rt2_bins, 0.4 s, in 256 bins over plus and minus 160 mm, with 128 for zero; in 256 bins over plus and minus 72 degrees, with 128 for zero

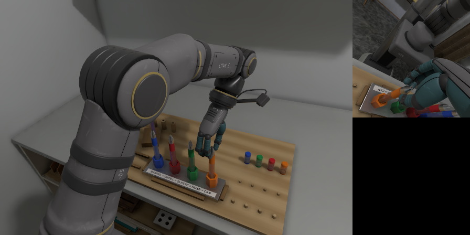R 400 -79 956, 0 0 -100, -94 34 0, 18, tips 13 24 104, 20 55 105, 5 55 106. Base. Camera 23 -215 1354, 69 42 -59, 46 -89 -9

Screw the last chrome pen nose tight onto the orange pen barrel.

0 128 128 128 128 128 128 231 128 132 128 128 123 128 128 123 128 128 128 128
